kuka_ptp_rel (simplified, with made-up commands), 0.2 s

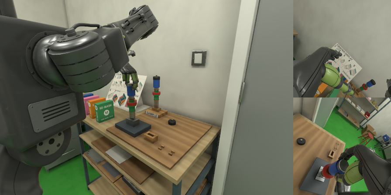R joints 115 2 -119 73 -60 110 -4, 462 -78 1056, 1 -1 -100, -44 -90 0, 37, tips 15 21 124, 24 73 126, 6 73 125, -10 42 56, -22 42 51. L joints 10 47 34 135 69 -71 86, 430 299 1219, 53 -81 -25, -84 -54 -3, 96, tips 15 12 123, 21 -106 124, 4 -106 125, -13 -107 122, -28 -104 102. Torso joints 444. Base. Camera -175 -440 1213, 88 38 -29, 39 -92 -1

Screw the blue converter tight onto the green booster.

R: PTP_REL {A1 -2.16, A2 0.13, A3 -0.31, A4 -6.96, A5 7.82, A6 1.65, A7 13.04}
R: GRIP(22.8)
R: SET_thumb({thumb_x -1.6, thumb_y -8.1, thumb_z 1.6})
R: SET_index({index_x 0.7, index_y 4.0, index_z 0.5})
R: SET_middle({middle_x 0.0, middle_y 4.3, middle_z 1.2})
L: PTP_REL {A1 -0.05, A2 -0.03, A3 0.09, A4 0.01, A5 0.05, A6 -0.01, A7 -0.05}
